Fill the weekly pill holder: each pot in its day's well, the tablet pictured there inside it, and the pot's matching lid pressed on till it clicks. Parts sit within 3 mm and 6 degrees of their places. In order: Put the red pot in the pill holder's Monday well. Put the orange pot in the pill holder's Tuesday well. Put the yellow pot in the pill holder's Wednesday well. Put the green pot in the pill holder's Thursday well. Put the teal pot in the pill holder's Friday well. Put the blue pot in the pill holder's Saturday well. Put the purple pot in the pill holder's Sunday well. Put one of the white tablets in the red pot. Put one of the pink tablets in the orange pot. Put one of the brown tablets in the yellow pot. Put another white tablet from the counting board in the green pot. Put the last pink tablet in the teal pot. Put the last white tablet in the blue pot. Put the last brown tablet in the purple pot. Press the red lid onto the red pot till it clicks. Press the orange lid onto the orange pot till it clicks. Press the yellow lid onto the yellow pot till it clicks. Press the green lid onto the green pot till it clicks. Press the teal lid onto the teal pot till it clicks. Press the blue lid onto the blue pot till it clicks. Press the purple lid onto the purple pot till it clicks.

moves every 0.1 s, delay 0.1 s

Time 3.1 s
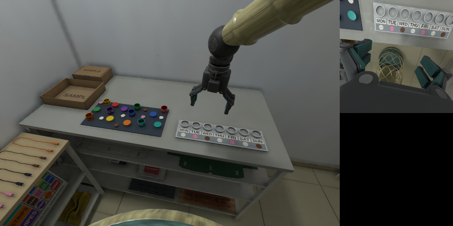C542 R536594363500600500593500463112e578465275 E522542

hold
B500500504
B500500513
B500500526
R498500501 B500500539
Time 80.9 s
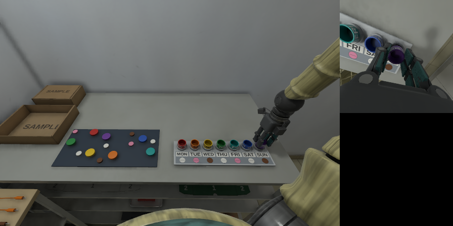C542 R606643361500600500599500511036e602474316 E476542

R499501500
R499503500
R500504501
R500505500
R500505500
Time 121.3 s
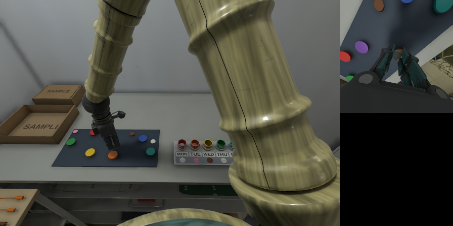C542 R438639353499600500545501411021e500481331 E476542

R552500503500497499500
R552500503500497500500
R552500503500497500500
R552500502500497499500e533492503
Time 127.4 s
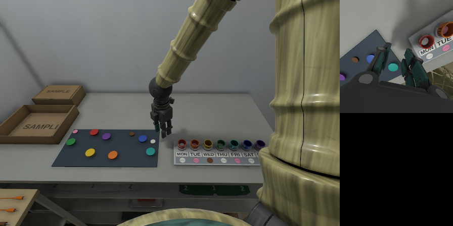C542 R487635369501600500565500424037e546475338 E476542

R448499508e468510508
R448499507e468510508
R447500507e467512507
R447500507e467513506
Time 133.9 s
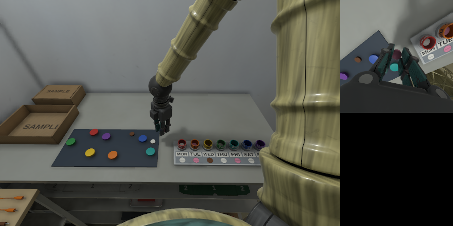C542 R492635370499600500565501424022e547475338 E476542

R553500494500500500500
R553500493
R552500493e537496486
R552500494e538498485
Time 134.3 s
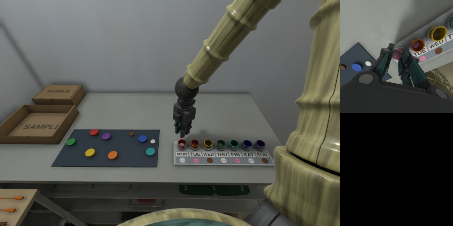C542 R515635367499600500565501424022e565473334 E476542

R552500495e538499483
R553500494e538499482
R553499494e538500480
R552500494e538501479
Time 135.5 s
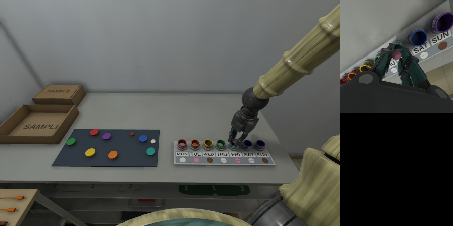C542 R575642361499600500565501424022e598473317 E476542

R500505501e493502508
Re498501503
R500499500
hold
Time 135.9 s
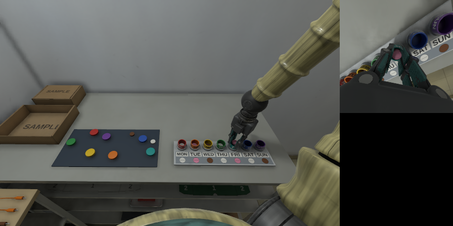C542 R575644361500600501565501424022e595474321 E476542

hold
hold
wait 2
R499500499499500500515
hold
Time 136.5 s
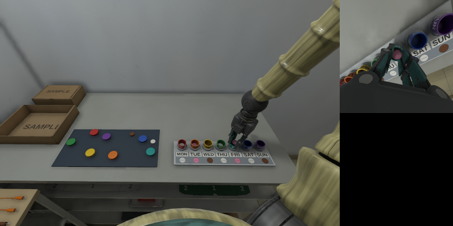C542 R575644361500600501565501424022e595474321 E476542

R500499500500500500500
hold
R500497500
R499493499
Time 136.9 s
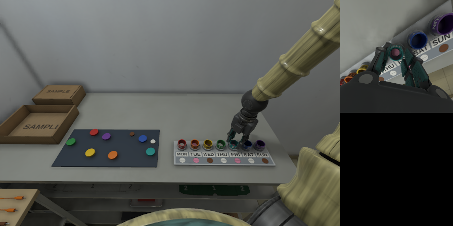C542 R575644361500600500565500424037e596474321 E476542

R499490499
R500491500
R500494500
hold
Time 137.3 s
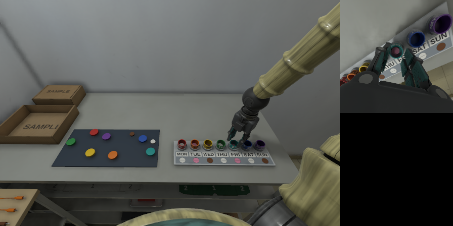C542 R575640361500600500565500424037e597473317 E476542

hold
hold
R499501507
R498504514
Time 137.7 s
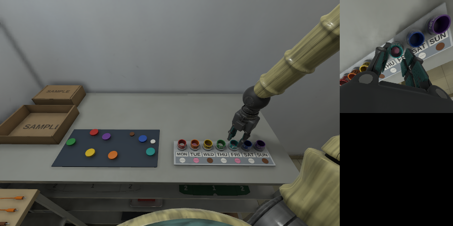C542 R575640361500600500565500424037e598472316 E476542

R498508517
R498511517
R498515510
R498517503
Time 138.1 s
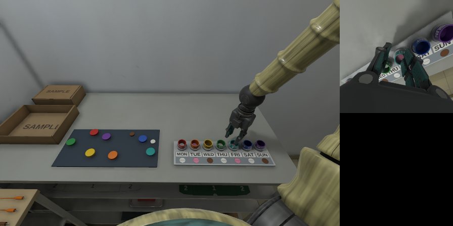C542 R574643368500600500565500424037e597476322 E476542

R498514500
R499508500
R500503499
hold
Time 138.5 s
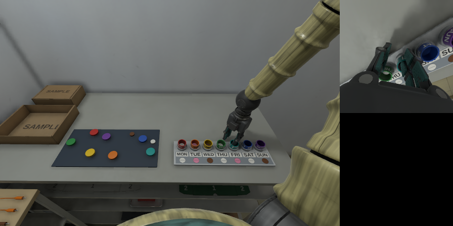C542 R574649369500600500565500424037e594479329 E476542

R502501499
R503501500
hold
hold
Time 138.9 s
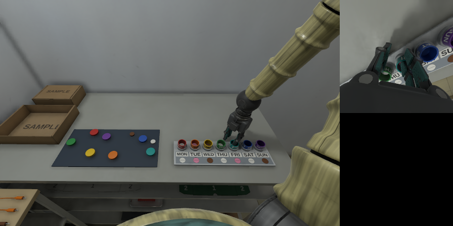C542 R574649369500600500565500424037e594479329 E476542

hold
R501501500
R501500499
R501492499e506496490
R499484500e509492482
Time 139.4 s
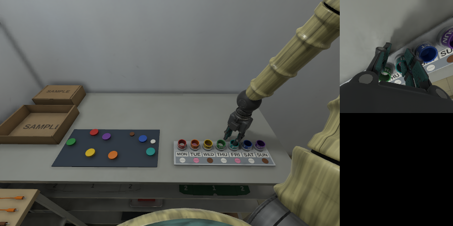C542 R575649369500600500565500424037e595479329 E476542

R491479499500501500500e503489482
R481480499500503500500e492488487
R466486500500505500500e476488499
R455492501500507500500e462490509
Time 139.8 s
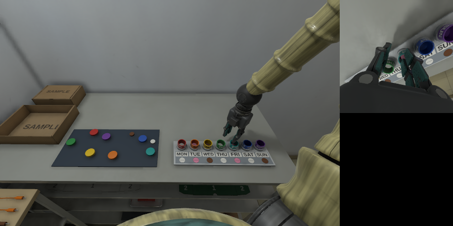C542 R571641369500600500563500422037e595475323 E476542

R450497501500508500500e455492514
R448499500500509500500e454495514
R448499499500509500500e454496513
R448499500500509501500e455497511
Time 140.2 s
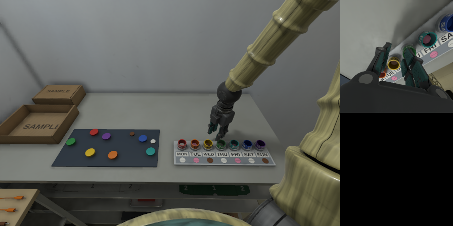C542 R550639369500600500554500416037e576471327 E476542

R447500500500510501500e456499508
R447500500500510501500e458500506
R448499500500509501500e459500504
R448499500500509501500e460501503
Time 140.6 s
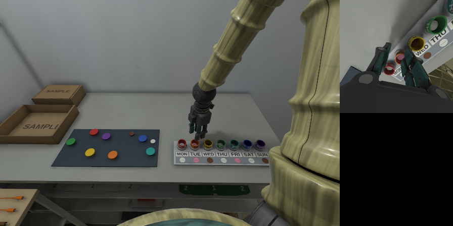C542 R527639368501600500541500409037e554470331 E476542

R448500501501509501500e461502502
R448500500500510501500e462503501
R448500501500510501500e462504500
R449502500500509501500e462506500
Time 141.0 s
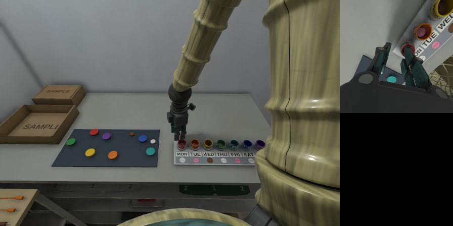C542 R505639368500600500528500404037e535471331 E476542

R452505501500508501500e464508501
R457508501500507501500e466510502
R466511501500506501500e472512504
R475513500501505501500e478512506
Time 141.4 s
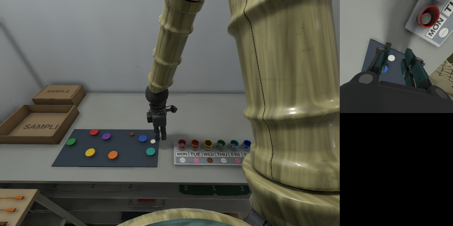C542 R484642368500600500516500401037e518474331 E476542

R486513500e485510507
R494510501500501500500
R499506500
hold
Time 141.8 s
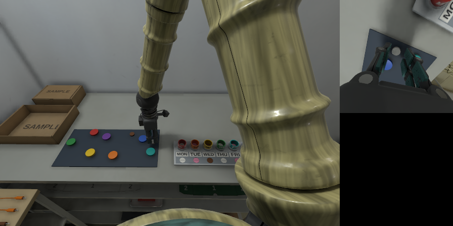C542 R477647368500600500511500401037e510478333 E476542

hold
hold
hold
R500507500
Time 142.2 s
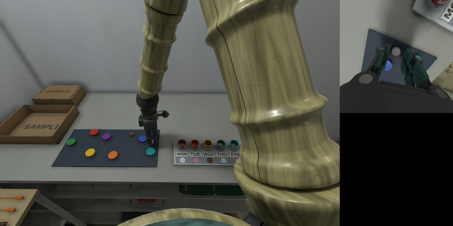C542 R477648368500600500511500401037e510479333 E476542

R500513500
R500514500
R500511500
R500505499
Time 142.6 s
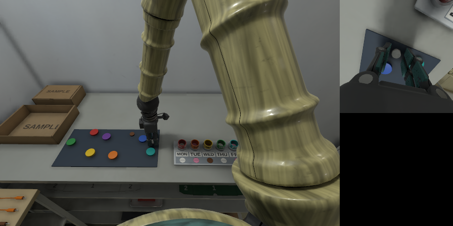C542 R477652368500600500511500401037e508482336 E476542

hold
hold
R500500500500500500481
hold
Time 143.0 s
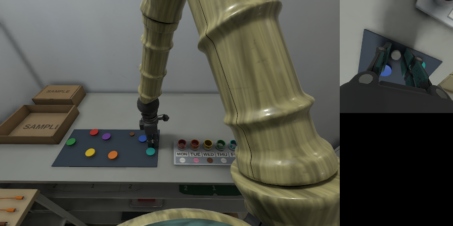C542 R477653368500600500511500401037e507483336 E476542

hold
hold
R500495499
R501486499500499500496
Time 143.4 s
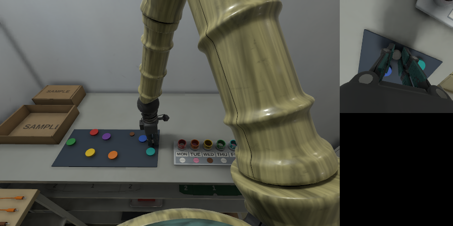C542 R477653368500600500511500401021e507483337 E476542

R508476499500498500500
R520468498500496500500e535477486
R533472498500494501500
R545484497500493500500
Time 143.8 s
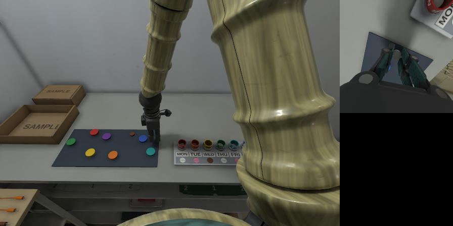C542 R482644368500600501514501401021e516476332 E476542

R551494497500493500500
R552499496499492499500
R553500495500492499500e539496500
R554500496500492499500
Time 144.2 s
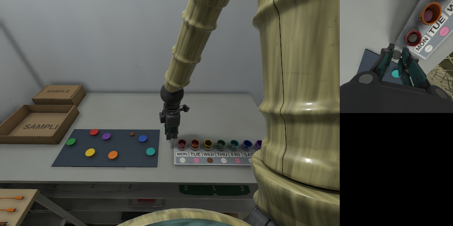C542 R503639366499600500525500403021e534470330 E476542

R554500496500492499500
R553500496500492499500
R553500496500492499500
R553500496500492499500e542500494
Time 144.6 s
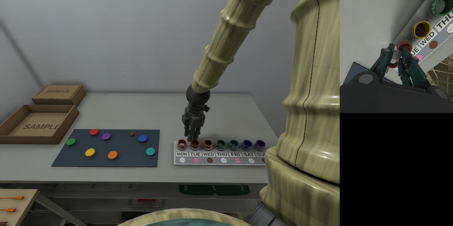C542 R526639365499600500537501407021e553469329 E476542

R554500496500492499500e544501492
R554501497500492499500e543502489
R553500497500492499500e543503486
R553500497500493499500e544503484
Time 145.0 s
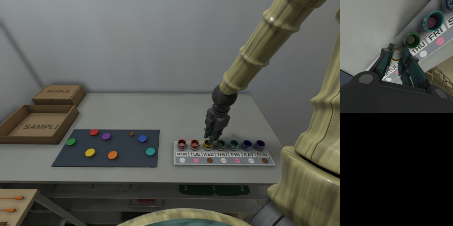C542 R549639364498600500548501412021e574470326 E476542

R553500497500493499500e544504482
R553500497500492498500e544506480
R550501497500493498500e534505482
R544501497500494499500e517501488
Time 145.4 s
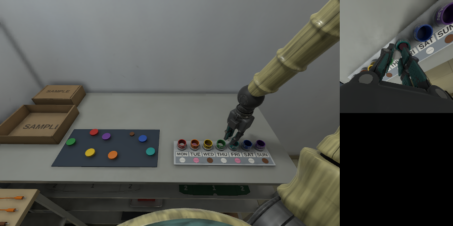C542 R572639362499600500558501419021e596472317 E476542

R535502498500496499500e504499495
R526503499500497499500e498499501
R517506500e493500507
R508508500500499499500e490502512
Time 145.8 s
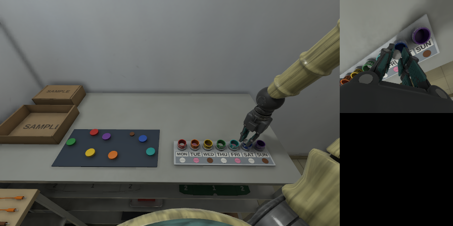C542 R588641361499600500564501423021e602473314 E476542

R502507500
hold
hold
hold
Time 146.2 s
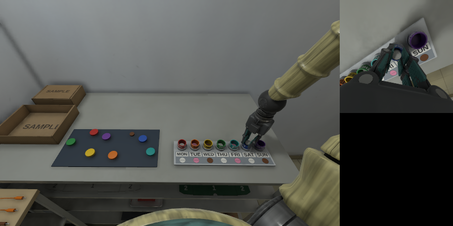C542 R591644361500600500564500424021e600474317 E476542

hold
hold
hold
R500500500500500500516
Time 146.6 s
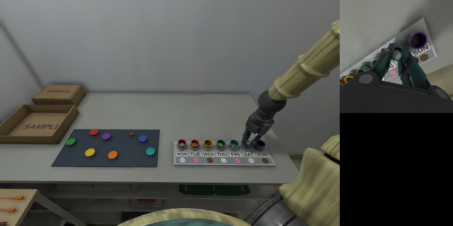C542 R591643361500600500564500423021e600474317 E476542

hold
hold
hold
R499497500
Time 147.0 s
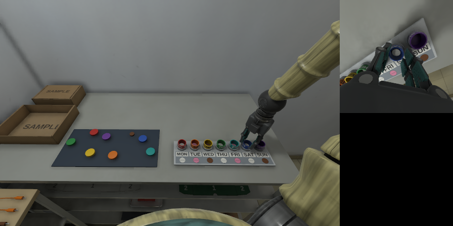C542 R591644361500600500564500424037e600474317 E476542

R499492500
R499490499
R500491499e497494492
R500494500e495495496
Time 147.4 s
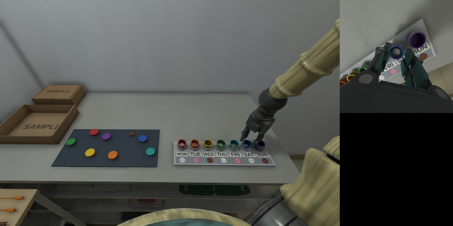C542 R590641361500600500564500423037e600473315 E476542

Re497497499
hold
hold
R499501507
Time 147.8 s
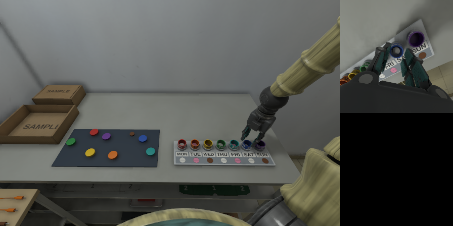C542 R591640361500600500564500423037e599471314 E476542

R498504514
R498508517
R498511516
R498514510
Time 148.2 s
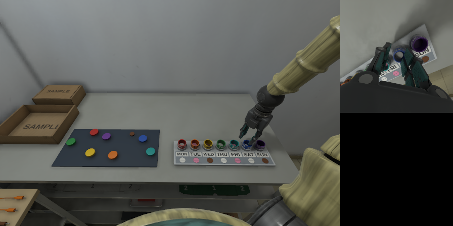C542 R590642366500600500564500424037e599474318 E476542

R498516502
R499514499501500500500
R500509499e499506508
Re501503503
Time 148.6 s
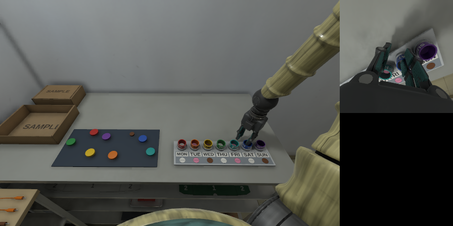C542 R589648369500600500564500424037e597478326 E476542

R500501499
R501501501
R502501502
hold
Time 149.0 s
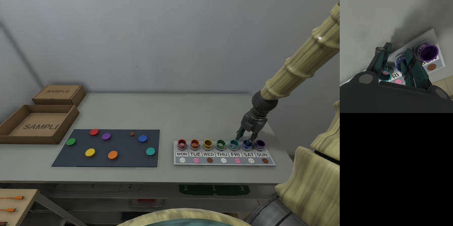C542 R590649369500600500564500423037e598479326 E476542

hold
R501501500
hold
hold
hold
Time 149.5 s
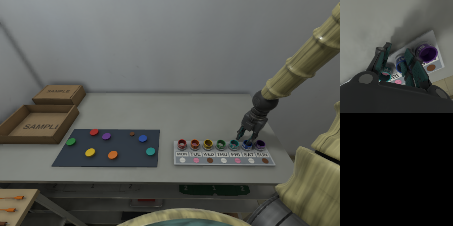C542 R590649369500600500564500423037e598479326 E476542

R500500501
R500492500
R499482500
R489477500e498487482
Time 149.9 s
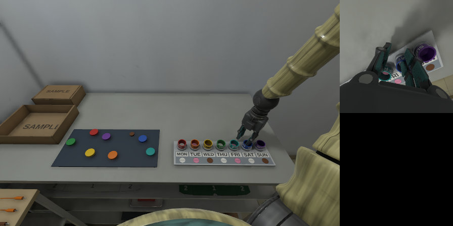C542 R590647369500600500564500424037e598478325 E476542

R477479501e489487489
R462487503e474490501
R450494504e464492511
R445498505e460495516
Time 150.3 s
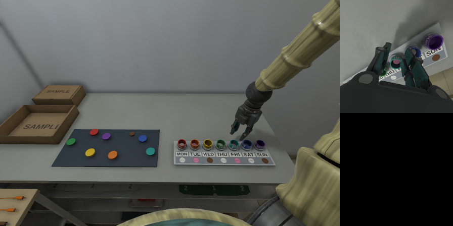C542 R578639370500600500564500424037e592472321 E476542

R445499504e460496516
R445499504e461498514
R445499505e462499512
R445500505e463500511
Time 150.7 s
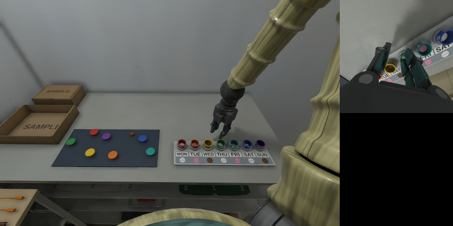C542 R554639372500600500565500424037e573470327 E476542

R445500504e464501510
R444499504e464501508
R444499505e464502506
R445499505e465503506
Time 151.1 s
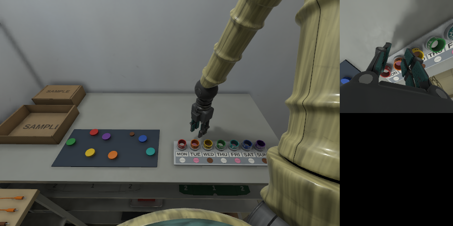C542 R530639373500600500565500424037e555470332 E476542

R445499505e466504505
R445499505e467505504
R444499505e467506503
R445499505e467506503
